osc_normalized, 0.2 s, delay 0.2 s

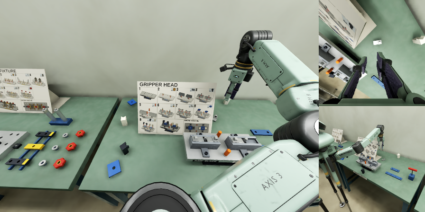R 699 -346 215, -3 -2 -100, 71 -70 -1, 26. Base. Head 1 41. Camera 240 2 537, 76 2 -65, 2 -100 0

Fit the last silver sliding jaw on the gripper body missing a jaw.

[0.055, -0.032, -0.230, 0.010, -0.004, 0.059, 0.56, 0.000, 0.000, 0.000, 0.000, 0.000]
